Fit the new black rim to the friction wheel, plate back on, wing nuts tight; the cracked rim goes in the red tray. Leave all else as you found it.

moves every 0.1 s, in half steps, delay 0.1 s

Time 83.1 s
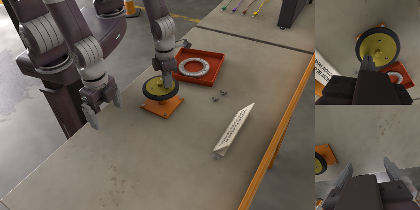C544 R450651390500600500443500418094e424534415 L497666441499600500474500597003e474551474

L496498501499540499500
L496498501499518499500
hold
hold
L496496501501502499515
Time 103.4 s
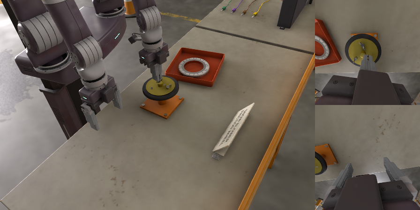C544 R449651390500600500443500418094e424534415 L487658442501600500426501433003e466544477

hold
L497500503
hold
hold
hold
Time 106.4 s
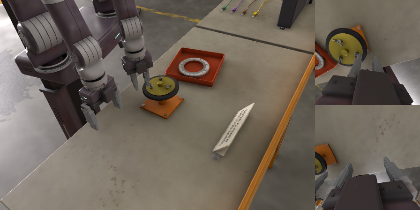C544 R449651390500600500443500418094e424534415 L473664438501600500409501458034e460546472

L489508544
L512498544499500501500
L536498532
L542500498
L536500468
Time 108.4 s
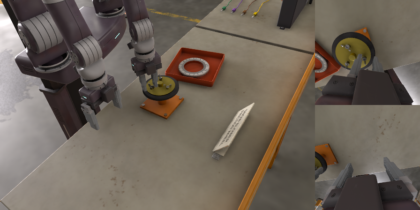C544 R449651390500600500443500418094e424534415 L481666439500600500409500458034e465548472

L461498474
L455498505
L460498536
L471500556
L481500561
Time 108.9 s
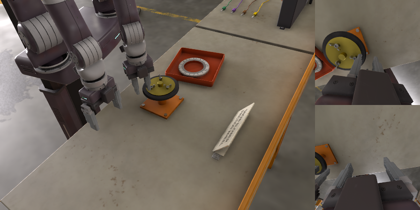C544 R449651390500600500443500418094e424534415 L473666438500600500409500458034e461548470

L512498547
L538500530
L545500498
L536500474501500499481
L526498475
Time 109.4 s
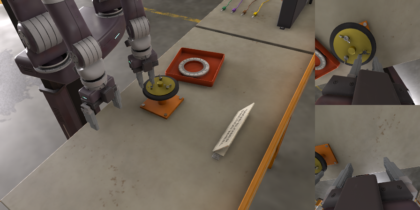C544 R449651390500600500443500418094e424534415 L478666444499600500409500458033e464547474

L517496489499500499482
L507496499
L503498503
hold
hold
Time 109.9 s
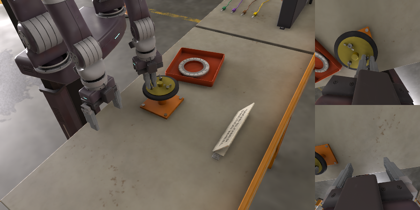C544 R449651390500600500443500418094e424534415 L482666442500600500409500458012e466548473

L500498503500500500488
hold
hold
hold
L497498503500540500500
L497498503500580500500
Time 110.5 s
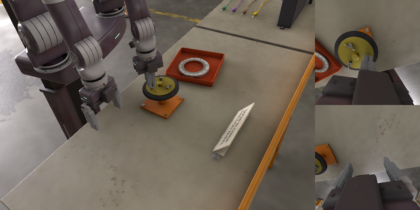C544 R450651390500600500443500418094e424534415 L482666442500600500408500460003e466548473

L497498503501600499500
L497498503501598499500
L497498503501600499500
L497498503501594499500
L499498501501562499500
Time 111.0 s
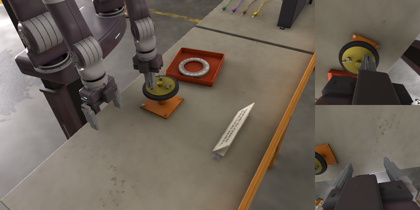C544 R450651390500600500443500418094e424534415 L482666442500600499410500544003e466548473

L499498501501526499500
hold
hold
L499498501500504500517
L499496501
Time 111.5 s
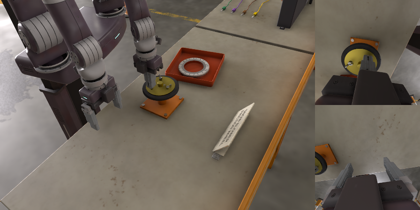C544 R450651390500600500443500418094e424534415 L482666442500600499420500560003e466548473

hold
L499492504
L499478504
L501460507500500500511
L512446521
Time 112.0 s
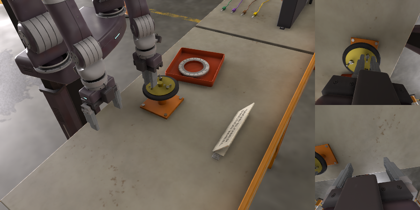C544 R450651390500600500443500418094e424534415 L482663442500600499421501561031e465546474

L526442539500500500517
L542448557
L551454570503500500518
L557458576
L557460576501500499518
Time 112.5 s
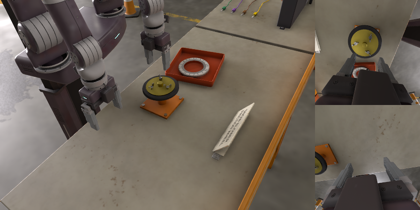C544 R449651390500600500443500418094e424534415 L491650454500600500421500561066e466537487

L557458576
L553458574501500499510
L546466564
L536474551
L521484530503498500500
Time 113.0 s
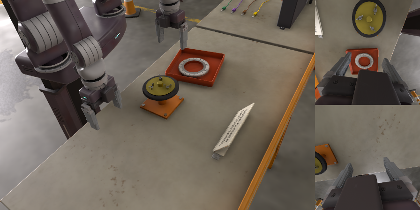C544 R450651390500600500443500418094e424534415 L505640472500600499421501561094e468531500

hold
hold
hold
hold
hold
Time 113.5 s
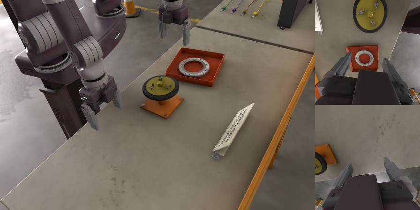C544 R450651390500600500443500418094e424534415 L507639474500600500420500561094e468530502

hold
hold
hold
hold
hold
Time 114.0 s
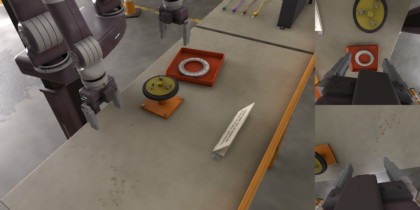C544 R450651390500600500443500418094e424534415 L507639474500600500420500561094e468530502

hold
hold
hold
hold
hold
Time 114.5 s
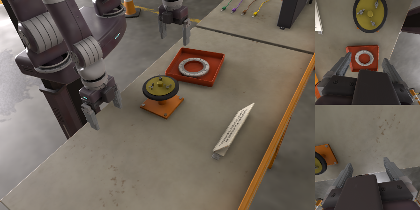C544 R450651390500600500443500418094e424534415 L507639474500600500420500561094e468530502

done
